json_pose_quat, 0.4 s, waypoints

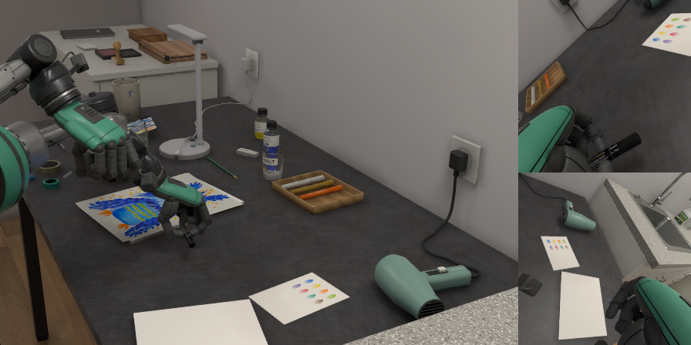R 503 65 239, 0 0 -100, 100 0 0, 16, tips 17 25 106, 17 68 108, 6 44 74, -10 40 66, -22 39 60. L 532 296 33, 2 1 -100, -77 -64 -2, 2, tips 17 -34 106, 19 -57 108, 6 -45 63, -10 -43 56, -22 -42 51. Camera 1030 -812 666, -28 88 -38, 95 30 1
{"right": {"position": [0.503, 0.065, 0.239], "rotation": [0.000, 0.708, 0.707, -0.001], "gripper": 0.016, "thumb": [0.017, 0.025, 0.106], "index": [0.017, 0.068, 0.108], "middle": [0.006, 0.044, 0.074], "ring": [-0.010, 0.040, 0.066], "little": [-0.022, 0.039, 0.060]}, "left": {"position": [0.532, 0.296, 0.033], "rotation": [0.006, -0.905, 0.424, -0.006], "gripper": 0.002, "thumb": [0.017, -0.034, 0.106], "index": [0.019, -0.057, 0.108], "middle": [0.006, -0.045, 0.063], "ring": [-0.010, -0.043, 0.056], "little": [-0.022, -0.042, 0.051]}}

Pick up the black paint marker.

{"right": {"thumb": [0.017, 0.024, 0.106], "index": [0.017, 0.069, 0.108], "middle": [0.006, 0.044, 0.075], "ring": [-0.010, 0.041, 0.066], "little": [-0.021, 0.039, 0.060]}, "left": {"position": [0.542, 0.253, 0.016], "rotation": [0.001, -0.900, 0.437, -0.005], "gripper": 0.000, "thumb": [0.018, -0.043, 0.101], "index": [0.020, -0.047, 0.102], "ring": [-0.011, -0.043, 0.056], "little": [-0.021, -0.041, 0.052]}}
